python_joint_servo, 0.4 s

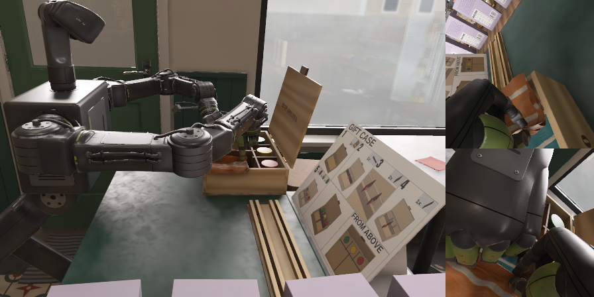R joints 90 9 -84 67 106 -62 -34, 524 101 902, 3 2 -100, 4 100 2, 0, tips 16 40 123, 16 55 124, 7 45 63, -10 43 56, -22 42 51. L joints 91 52 -85 117 92 -54 -24, 444 100 902, 28 1 -96, -10 99 -1, 0, tips 14 -39 123, 17 -54 124, 7 -45 63, -10 -43 56, -22 -42 52. Torso joints 304. Base. Camera 369 -899 1347, 8 92 -38, 100 -7 4
right.servo_j([1.579, 0.149, -1.460, 1.170, 1.854, -1.087, -0.588])
right.gripper.move(0.000)
right.move_thumb(0.016, 0.040, 0.123)
right.move_index(0.016, 0.055, 0.124)
right.move_middle(0.007, 0.045, 0.063)
right.move_ring(-0.010, 0.043, 0.056)
right.move_little(-0.022, 0.042, 0.051)
left.servo_j([1.585, 0.911, -1.480, 2.043, 1.613, -0.947, -0.426])
left.gripper.move(0.000)
left.move_thumb(0.014, -0.039, 0.123)
left.move_index(0.017, -0.054, 0.124)
left.move_middle(0.007, -0.045, 0.063)
left.move_ring(-0.010, -0.043, 0.056)
left.move_little(-0.022, -0.042, 0.052)
torso.move(0.304)
base.move(0.000, 0.000, 0.000)

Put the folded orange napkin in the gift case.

right.servo_j([1.553, 0.099, -1.471, 1.126, 1.835, -1.061, -0.593])
right.move_thumb(0.017, 0.053, 0.118)
right.move_index(0.018, 0.042, 0.119)
right.move_ring(-0.011, 0.043, 0.056)
right.move_little(-0.021, 0.042, 0.051)
left.servo_j([1.566, 0.965, -1.514, 2.049, 1.623, -0.910, -0.490])
left.move_thumb(0.015, -0.043, 0.122)
left.move_index(0.017, -0.051, 0.123)
left.move_little(-0.022, -0.042, 0.051)
